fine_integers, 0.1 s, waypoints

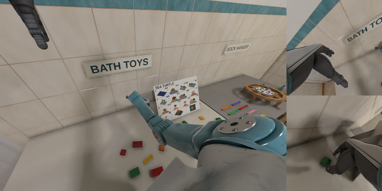R 535 -415 52, 0 1 -100, 6 -100 -1, 28, tips 15 17 124, 15 76 125, 6 43 74. L 472 -32 598, 0 0 -100, -100 0 0, 96, tips 15 12 123, 21 -106 124, 4 -106 125. Base. Camera 111 -55 634, 61 -50 -62, -63 -77 0
53527,-41530,5227,-31338,-930,-61,2821,1514,1655,12399,1476,7605,12497,632,4347,7394,47198,-3203,59830,22207,-22212,15,9600,1519,1197,12310,2118,-10568,12423,409,-10622,12529,0,0,0

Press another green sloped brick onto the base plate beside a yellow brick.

53538,-41571,2603,-31352,-759,-43,2792,1510,1798,12398,1473,7509,12497,633,4376,7257,47124,-3230,59838,22222,-22202,-15,9600,1519,1197,12310,2118,-10568,12423,409,-10622,12529,-19,18,-1
